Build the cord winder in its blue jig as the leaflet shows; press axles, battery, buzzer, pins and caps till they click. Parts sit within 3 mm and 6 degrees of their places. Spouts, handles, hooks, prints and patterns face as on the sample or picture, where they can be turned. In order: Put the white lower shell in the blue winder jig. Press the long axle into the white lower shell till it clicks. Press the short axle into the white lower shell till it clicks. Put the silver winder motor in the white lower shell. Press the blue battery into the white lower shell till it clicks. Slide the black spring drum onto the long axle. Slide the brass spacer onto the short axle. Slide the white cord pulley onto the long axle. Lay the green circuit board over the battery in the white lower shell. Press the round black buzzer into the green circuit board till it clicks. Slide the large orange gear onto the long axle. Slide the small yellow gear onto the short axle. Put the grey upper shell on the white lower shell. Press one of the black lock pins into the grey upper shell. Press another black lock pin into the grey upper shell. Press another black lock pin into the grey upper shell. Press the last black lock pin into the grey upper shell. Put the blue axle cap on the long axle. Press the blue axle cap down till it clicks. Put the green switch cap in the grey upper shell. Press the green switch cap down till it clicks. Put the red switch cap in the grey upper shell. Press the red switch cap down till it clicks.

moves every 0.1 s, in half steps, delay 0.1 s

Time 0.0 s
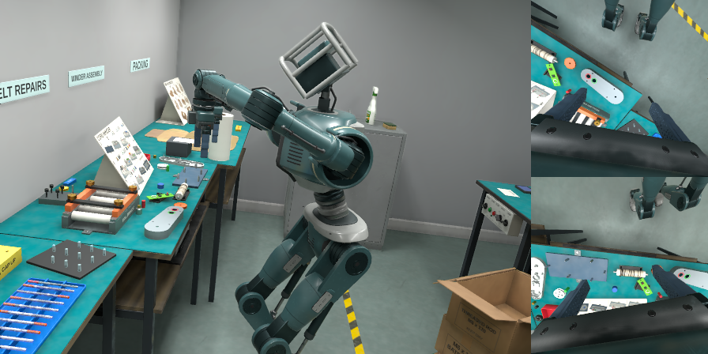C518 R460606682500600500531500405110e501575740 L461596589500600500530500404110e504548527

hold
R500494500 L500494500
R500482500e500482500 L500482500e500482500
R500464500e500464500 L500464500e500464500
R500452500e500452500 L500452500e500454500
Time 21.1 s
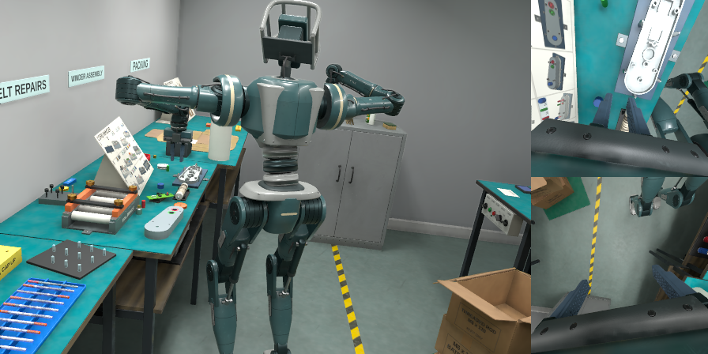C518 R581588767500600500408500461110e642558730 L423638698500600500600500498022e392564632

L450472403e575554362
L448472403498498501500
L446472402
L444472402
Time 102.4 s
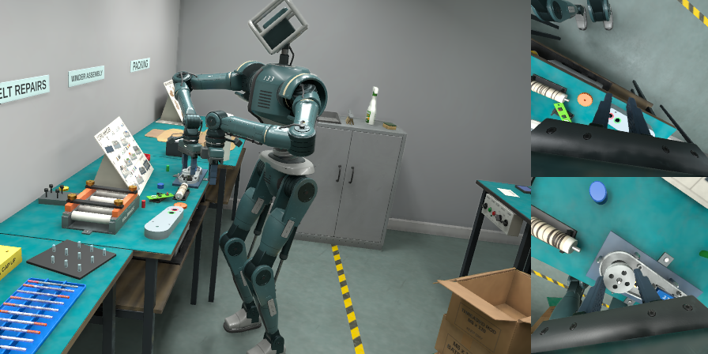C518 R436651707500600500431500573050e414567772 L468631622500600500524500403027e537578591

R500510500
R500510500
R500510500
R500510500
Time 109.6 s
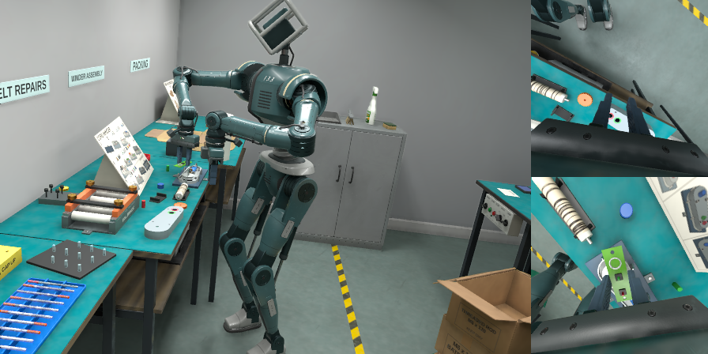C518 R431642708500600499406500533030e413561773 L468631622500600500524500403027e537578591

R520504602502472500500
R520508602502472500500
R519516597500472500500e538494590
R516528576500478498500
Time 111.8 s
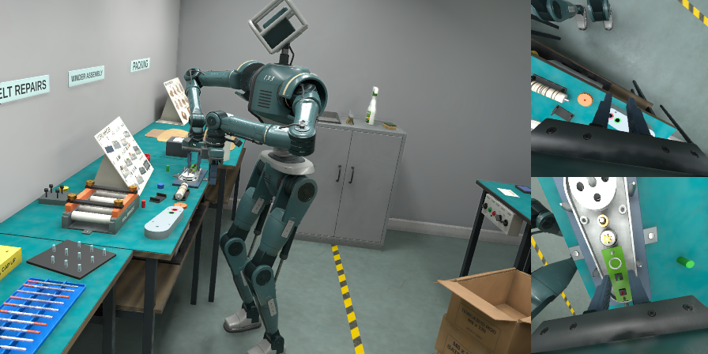C518 R437656738500600499400500504030e422564803 L468631622500600500524500403027e537578591

hold
R500500500500500500510
R500500500500500500509
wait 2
R500496500
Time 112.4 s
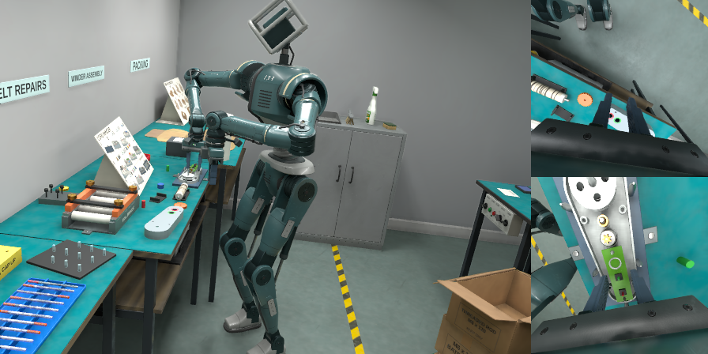C518 R437656738500600499400500504039e422564803 L468631622500600500524500403027e537578591

R500480500
R500462502
R490458508
R480466516502500500489
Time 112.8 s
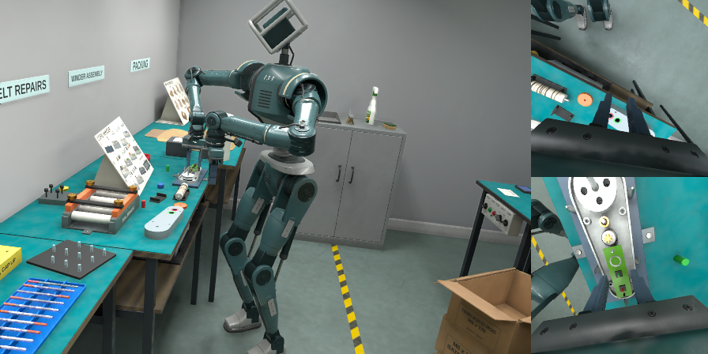C518 R437652739500600499400500504039e423563804 L468631622500600500524500403027e537578591

R457478533502498500500
R439488549
R426496558500498500500
R419500560500496500500
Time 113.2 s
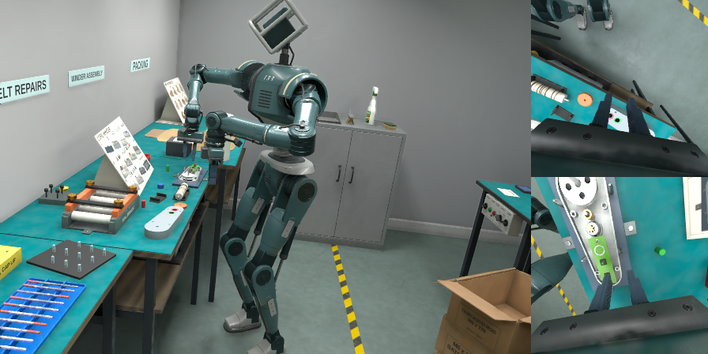C518 R429647745499600500400499503028e428559813 L468631622500600500524500403027e537578591

R416504564500496500500
R416504564500496500500
R418506564e515494516
R418508564500496500500e508492510
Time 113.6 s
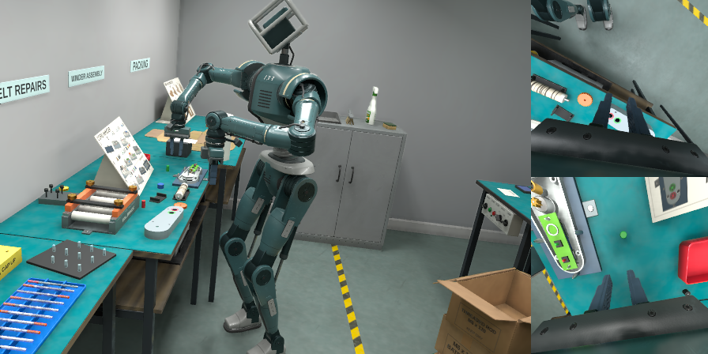C518 R411647758500600499400500500028e435558821 L468631622500600500524500403027e537578591

R418508564
R419508562502496500500
R419512562502496500500
R419516560500496500500
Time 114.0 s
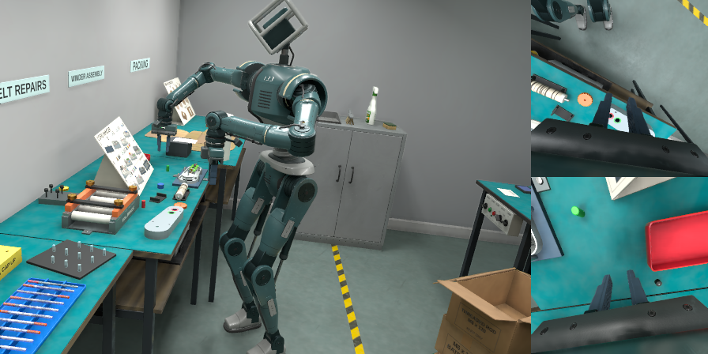C518 R394649771500600499400500498028e436557821 L468631623500600500524500403027e537578591

R426522556500496502500
R439530549
R459534533
R480530516
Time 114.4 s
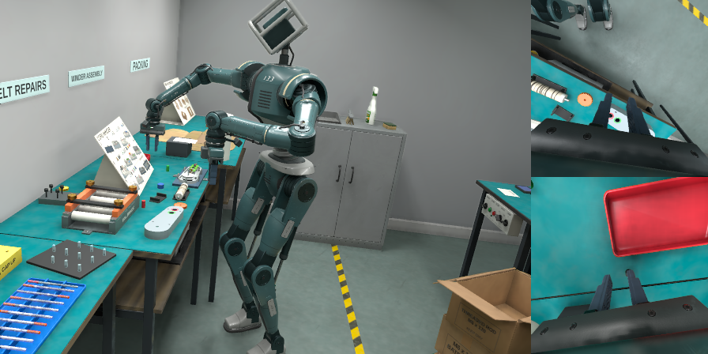C518 R378654783500600499400500496028e432559817 L468631623500600500524500403027e537578591

R493518504
hold
R500502500
hold
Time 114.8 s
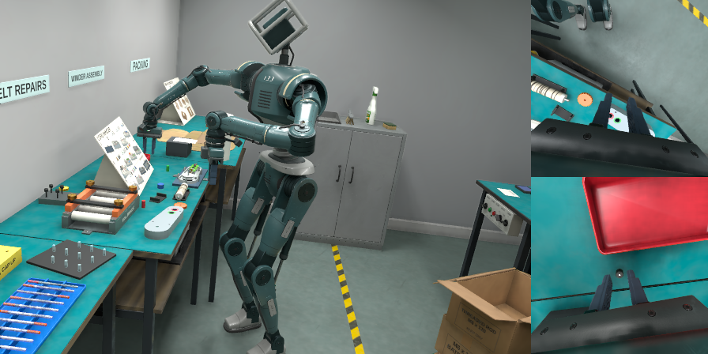C518 R375658785500600499400500495028e430561815 L468631622500600500524500403027e537578591

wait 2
R500508500
R500516500
R500520500
R500516500
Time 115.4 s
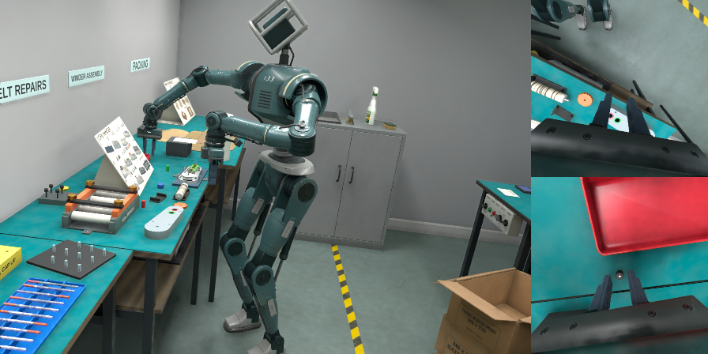C518 R375660785500600499400500495028e430562814 L468631622500600500524500403027e537578591

R500510500
hold
hold
R500498500500498498481
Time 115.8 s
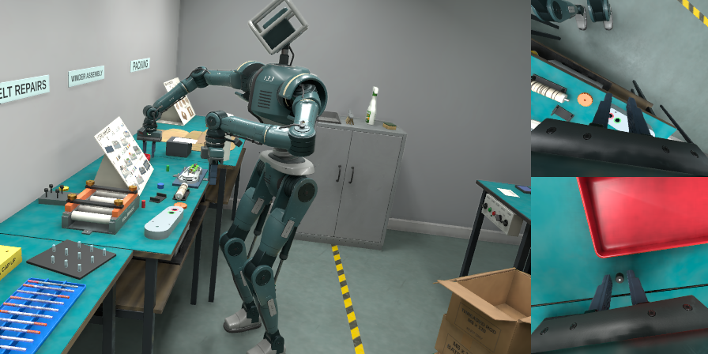C518 R375662785500600499400500496028e429563813 L468631623500600500524500403027e537578591

hold
R500500500500500500500
hold
hold
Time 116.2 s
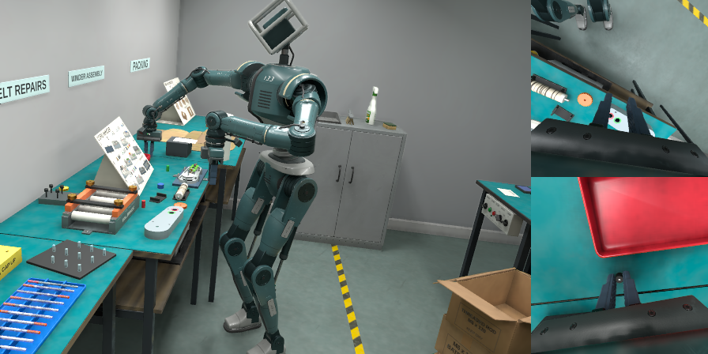C518 R375662785500600499400500495013e429563813 L468631622500600500524500403027e537578591

hold
R502484499500500500495
R508466494
R528456478e515476522
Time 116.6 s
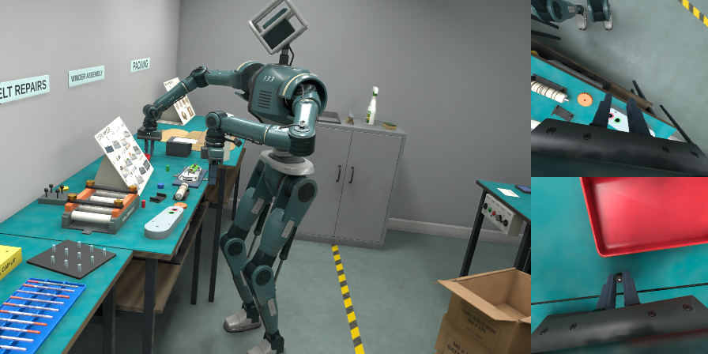C518 R376660784500600499400500495013e429562814 L468631623500600500524500403027e537578591

R551458461500502500500
R569466447500504500500
R577474439
R580480433500504500500
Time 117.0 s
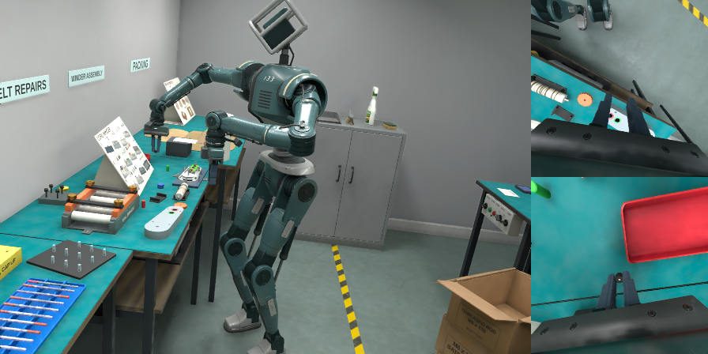C518 R387652776500600500400500497013e434558819 L468631622500600500524500403027e537578591

R579482429
R579486429499504498500
R579488429e485496486
R580490427500502498500e477496476
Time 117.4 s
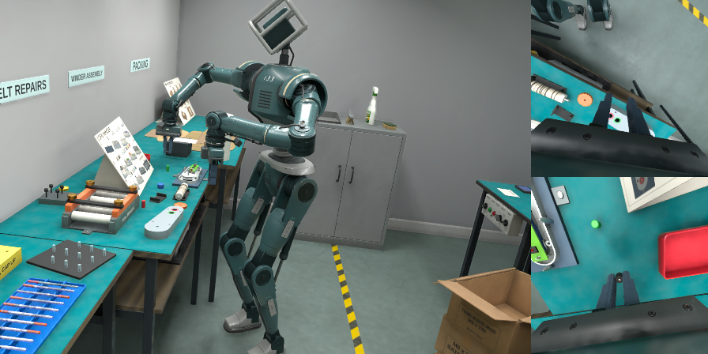C518 R404648761500600500400500499013e435558821 L468631622500600500524500403027e537578591

R578488426500502500500e469494468
R578490426500504500500e466496461
R578490426
R578492426500504500500
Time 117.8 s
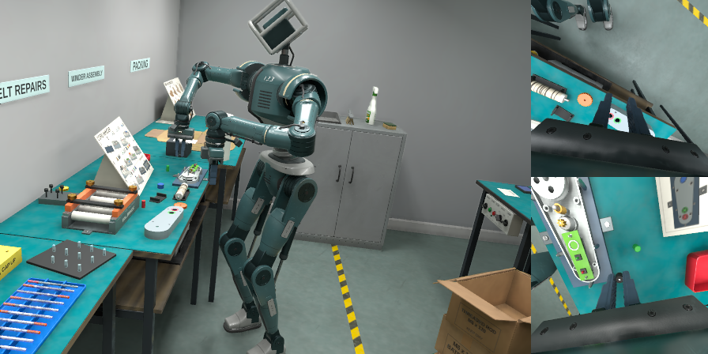C518 R421646746499600500400499501013e429557814 L468631623500600500524500403027e537578591

R574498432
R559510444
R543524461499502498500
R522532479
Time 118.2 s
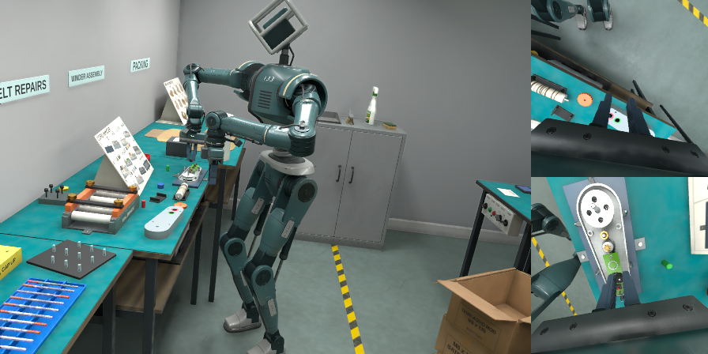C518 R435646733499600500400499502013e421559801 L468631622500600500524500403027e537578591

R506532493
R500520500
R500508500
hold
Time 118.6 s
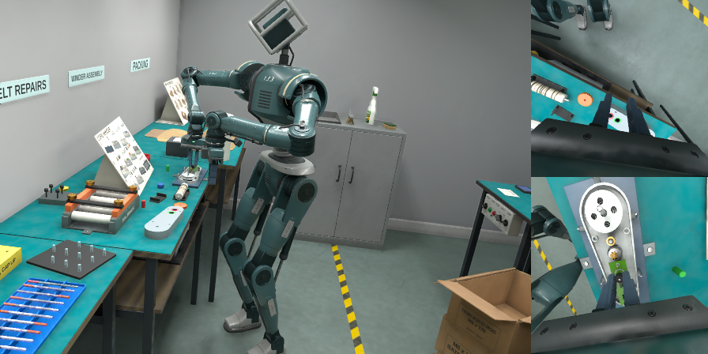C518 R437652732500600500400500503013e419563796 L468631623500600500524500403027e537578591

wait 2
R498502500
R498506500e496494491
R500510500e497498489
R500510500e499504496
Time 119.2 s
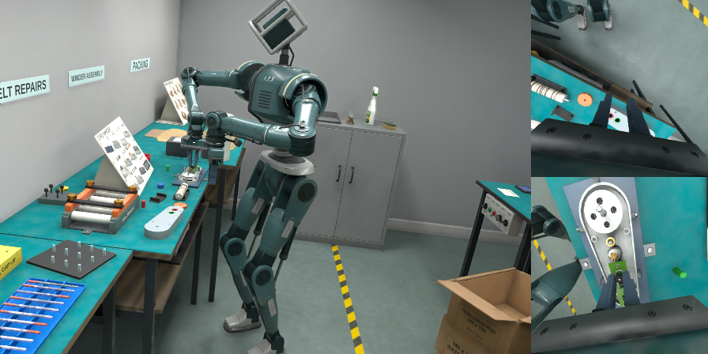C518 R437652731500600500400500503013e419563796 L468631623500600500524500403027e537578591

R500510500
R500508502
R500510502
R500514502502500500500
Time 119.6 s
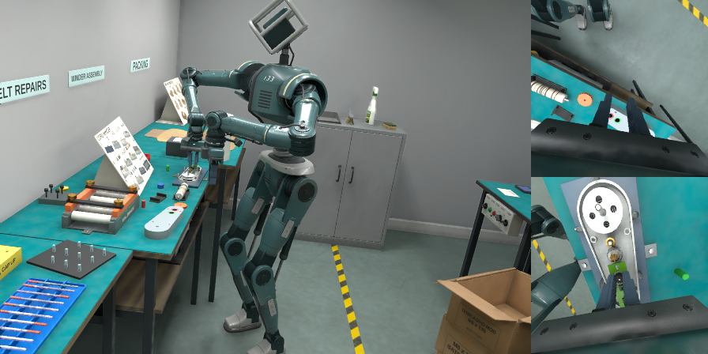C518 R437654731500600500400500503013e419563795 L468631623500600500524500403027e537578591

hold
hold
hold
R500506502
R500500502500500500510
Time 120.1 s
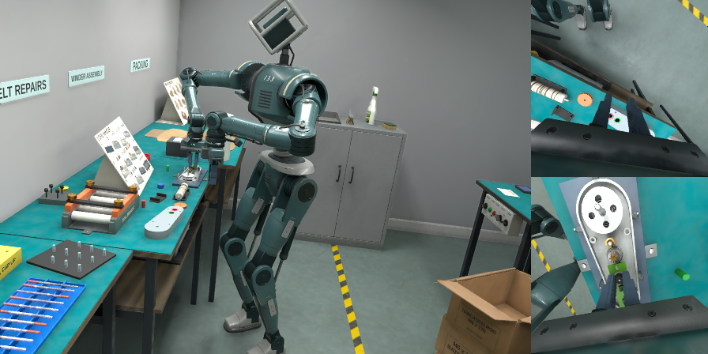C518 R437654731500600500400500503013e419563795 L468631622499600500524500403027e537578591

R500500502500500500509
hold
hold
R500496500 L498502501
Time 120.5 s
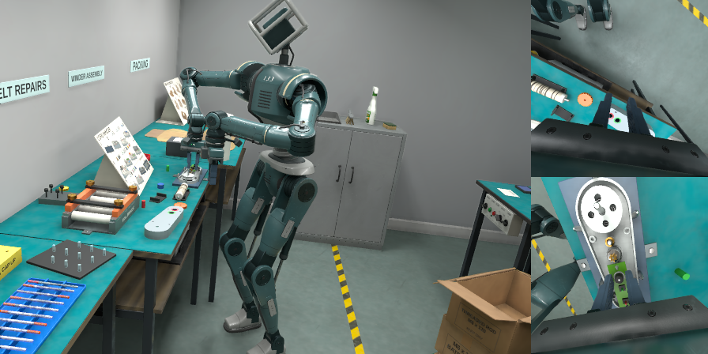C518 R437654732500600500400500503022e419564795 L468631623500600500524500403027e537578591

R500482500 L488508507500492500500
R500464500 L475518517500484500500
R495452503 L461530525500476500500
R489446510 L449538531500470500500
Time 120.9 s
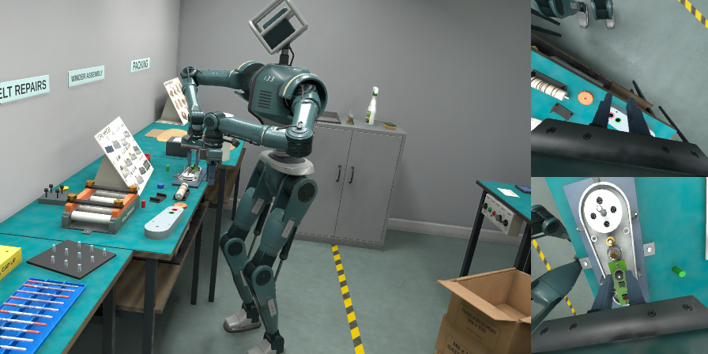C518 R437651732500600500400500503022e419562796 L466633624500600500530500405027e534580592

R479434519 L442544535500468500500
R469422527 L441548537500466500500
R464414530 L441550539500464500500
R461412532e538468557 L441552537500464502500
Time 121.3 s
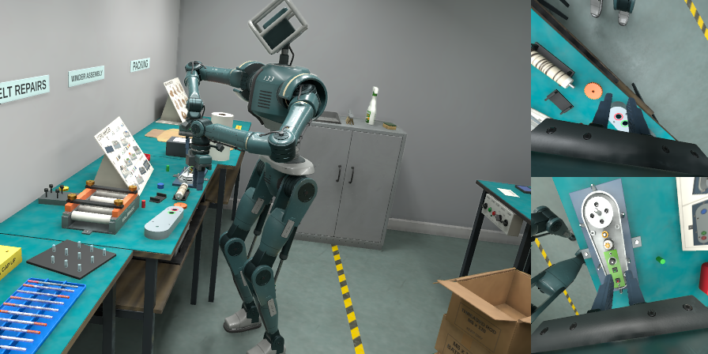C518 R433637735499600500400499503022e423555805 L454642631500600500551500414027e522587598

R461412534e539468553 L444552536500468502500
R461414534 L451550531500472500528
R464420530 L466544520500480500500
R466430529 L483536510500490502500
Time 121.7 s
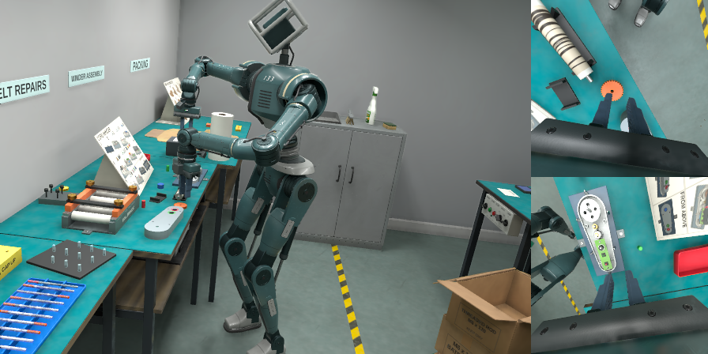C518 R425618742499600500400499503022e431549816 L442653639500600500570500429029e510593606

R474446522500500500500 L493520502
R482464514
R490482506
hold
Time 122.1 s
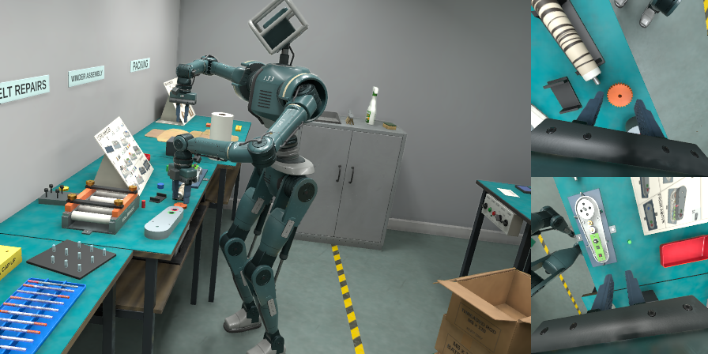C518 R419606747500600500400500503022e436548821 L440657640500600500573500432055e509595609

R500500500
hold
L500502500
L502512500
L502524499
